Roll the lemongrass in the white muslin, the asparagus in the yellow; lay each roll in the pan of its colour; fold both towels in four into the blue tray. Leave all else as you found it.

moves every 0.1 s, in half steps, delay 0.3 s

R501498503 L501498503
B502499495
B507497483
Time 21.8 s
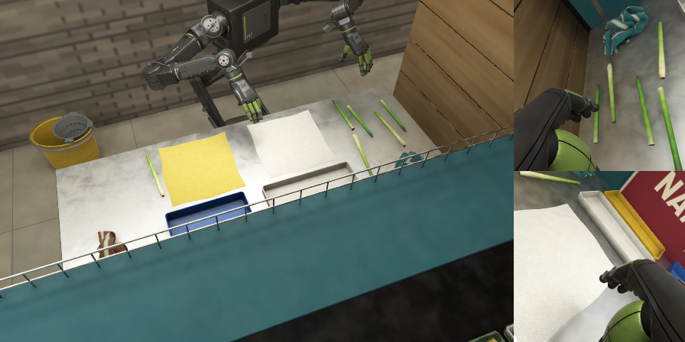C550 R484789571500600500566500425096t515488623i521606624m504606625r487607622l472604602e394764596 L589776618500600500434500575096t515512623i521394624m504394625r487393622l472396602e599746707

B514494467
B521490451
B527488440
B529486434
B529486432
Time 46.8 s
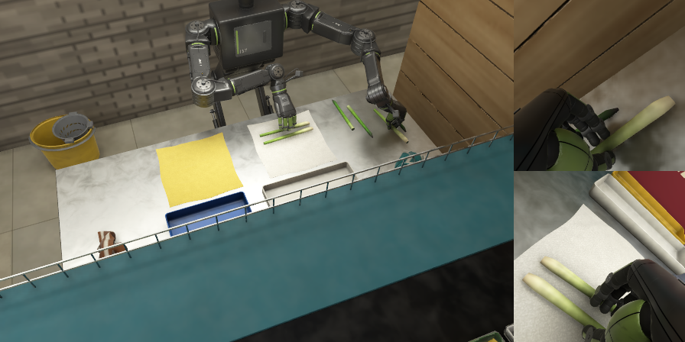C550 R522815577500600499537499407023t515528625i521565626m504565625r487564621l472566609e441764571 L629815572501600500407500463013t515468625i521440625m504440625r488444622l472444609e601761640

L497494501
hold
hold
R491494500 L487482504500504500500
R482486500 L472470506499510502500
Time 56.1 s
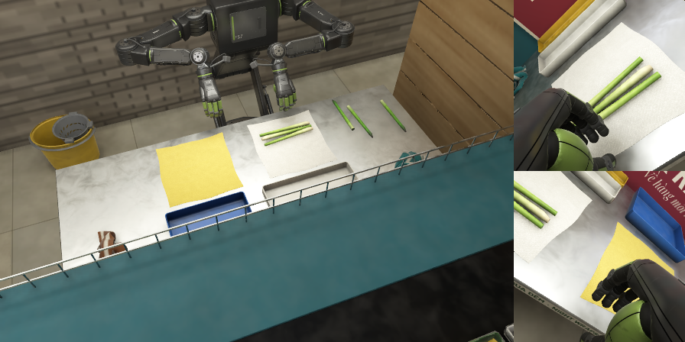C550 R449804587500600500532500405039t515520625i521574626m504574625r487575622l472576609e365757624 L515808595500600500473500596022t515472625i521435626m504435626r488434622l472433609e581758646

hold
hold
hold
hold
hold
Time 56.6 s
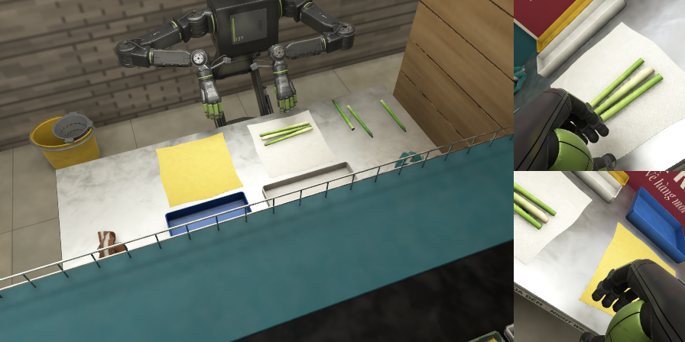C550 R449804586500600500532500405039t515520625i521574626m504574625r487575622l472576609e365757623 L515808594500600500473500596022t515472625i521435626m504435626r488434622l472433609e581758645

R515498501 L511498506i500499500
R536500496t501502500i500498500m500499500r500499500l500499500 L524498506500498500500t500501500i500498500m500498500r500498500l501498500
R560504489t500501500i500499500 L542500506
R575506482t500502500i500499500r500498500l500498500 L553500507499496502500t500503500i500498500m500497500r500497500l500497500
R582506482i500499500m500498500 L557500507t500502500
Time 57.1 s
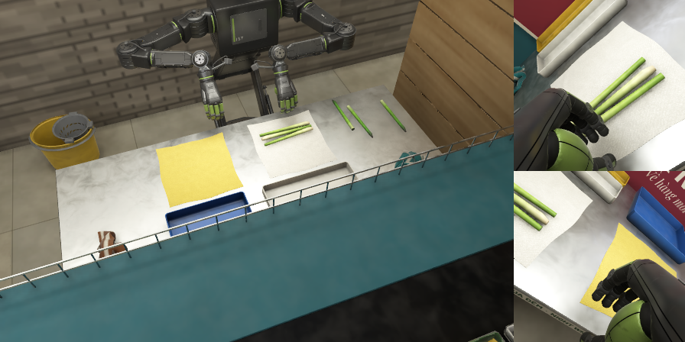C550 R451804585500600501532500405039t515520625i521574626m504574625r487575622l472576609e366757622 L517808594500600500473500596022t515472625i521435626m504435626r488434622l472433609e582758645

R583506484m500499500r500498500l500498500 L557500507500496500500t500503500i500497500m500498500r500498500l500498500
R581506483t500505499i500496499m500498499 L554502508500496500500
R581508483498500499500t500501500i500499500m500499500r500498500l500498500 L554506508m501498500r500499500l500498500
R578520489t500504500i500498500m500499500l500499500 L550516508500498500500r500499500
R569532493t501506499i500497500m500498500 L544524507
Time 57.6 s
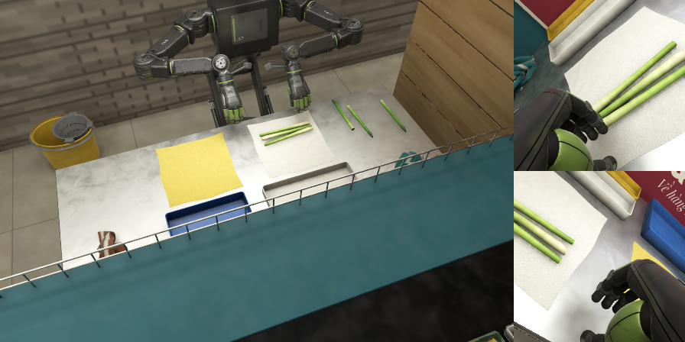C550 R471806580500600501532501405035t515522624i521572626m504572625r487572622l472574609e384759606 L531809595500600500470500595029t515475625i521431626m503431626r487431622l473429609e591758654

R547534500t500499500i499500500m500499500 L529526506500498500500
R527530505i500501500 L516520504
R509516505 L505510503
L499502502
R499498502
